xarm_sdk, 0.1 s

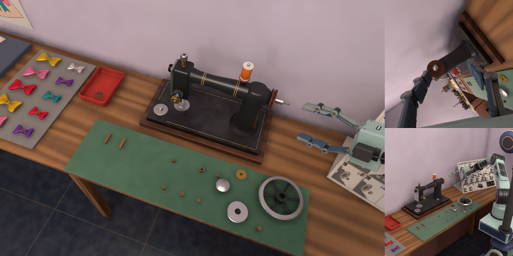R 625 -174 179, 39 84 -38, -36 -24 -90, 82. Base. Camera 143 31 750, 53 12 -84, 30 -95 6
arm.set_servo_cartesian([625.1, -174.1, 178.9, -112.8, 12.2, -30.1])
arm.set_gripper_position(505)
base.move(0.0, 0.0, 0.0)

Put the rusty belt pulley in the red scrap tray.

arm.set_servo_cartesian([643.7, -167.2, 185.0, -109.6, 19.1, -33.8])
arm.set_gripper_position(423)
